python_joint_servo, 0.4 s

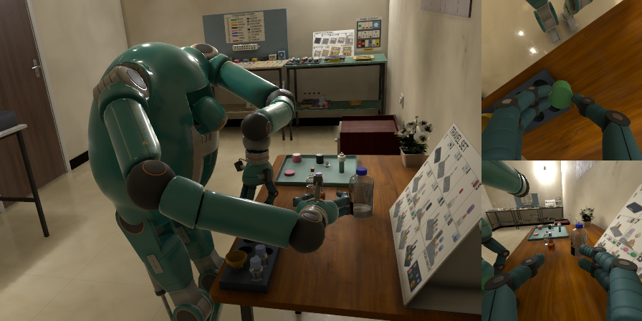R joints 50 58 -53 68 161 -70 -17, 498 -181 150, 1 99 -16, 100 -1 0, 51, tips 0 -34 145, 12 34 147, -12 33 146. L joints 79 4 -70 86 66 -94 -28, 324 -145 79, -2 -1 -100, 53 85 -2, 29, tips 0 23 144, 12 -23 146, -12 -23 147. Torso joints 472. Base. Camera 627 -1092 587, -32 88 -34, 95 31 -8
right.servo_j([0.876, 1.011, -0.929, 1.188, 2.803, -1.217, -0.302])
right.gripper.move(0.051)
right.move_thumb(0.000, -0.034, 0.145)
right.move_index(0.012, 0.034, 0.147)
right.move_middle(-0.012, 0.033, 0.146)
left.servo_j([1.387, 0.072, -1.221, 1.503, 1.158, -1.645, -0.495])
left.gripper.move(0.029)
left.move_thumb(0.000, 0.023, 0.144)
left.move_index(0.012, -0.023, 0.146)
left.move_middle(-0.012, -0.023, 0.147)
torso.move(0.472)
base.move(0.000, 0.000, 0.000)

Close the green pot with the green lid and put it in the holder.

right.move_thumb(0.000, -0.035, 0.145)
right.move_index(0.012, 0.034, 0.146)
right.move_middle(-0.012, 0.034, 0.146)
left.servo_j([1.505, -0.205, -1.220, 1.087, 1.169, -1.560, -0.775])
left.gripper.move(0.014)
left.move_thumb(0.000, -0.002, 0.134)
left.move_index(0.012, -0.004, 0.139)
left.move_middle(-0.012, -0.002, 0.139)
